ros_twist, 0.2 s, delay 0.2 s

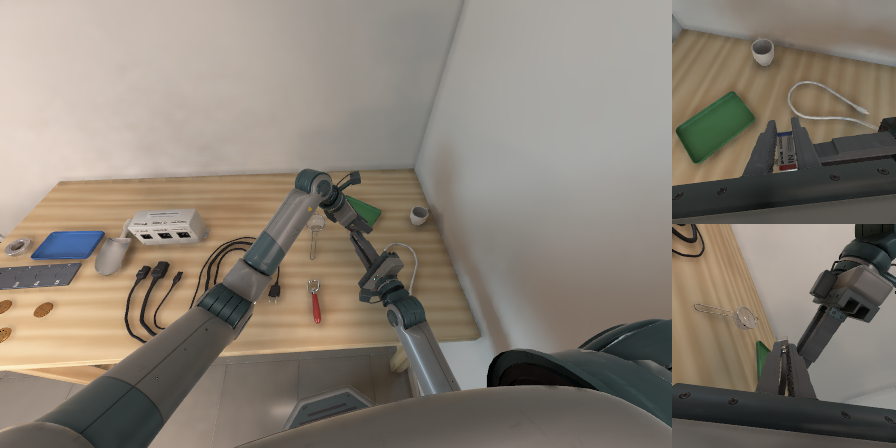R 551 -187 134, 98 16 -8, 16 -53 83, 11. L 589 -228 132, 3 -59 -81, -98 -17 8, 24. Camera 129 -19 747, 62 -15 -77, -24 -97 0

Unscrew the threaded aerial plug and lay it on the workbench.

right_twist: {linear: {x: 0.000, y: -0.002, z: 0.000}, angular: {x: 0.96, y: 0.16, z: -0.11}}
right_gripper: {position: 0.026}
left_twist: {linear: {x: 0.000, y: -0.002, z: 0.000}, angular: {x: 0.00, y: 0.00, z: 0.00}}
left_gripper: {position: 0.000}
